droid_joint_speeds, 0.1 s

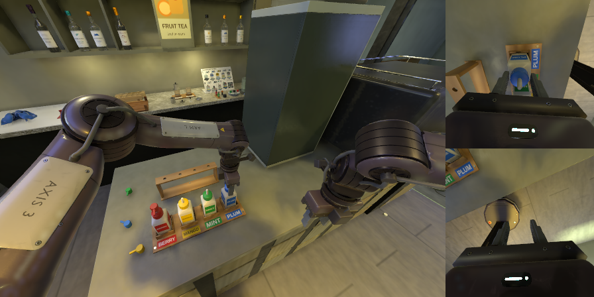R joints 142 66 -128 136 -84 21 -30, 341 -263 221, 0 0 -100, 9 -100 0, 44. L joints 109 -1 -121 75 -64 26 -89, 521 -27 133, 0 0 -100, -97 -24 0, 46. Torso joints 823. Base. Camera 142 -3 646, 78 0 -63, 0 -100 0

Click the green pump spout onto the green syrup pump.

[0.00, 0.00, 0.00, 0.00, 0.00, 0.00, 0.00, 0.60, 0.00, 0.00, 0.00, 0.00, 0.00, 0.00, 0.00, 0.73, 0.000, 0.000, 0.000, 0.00]
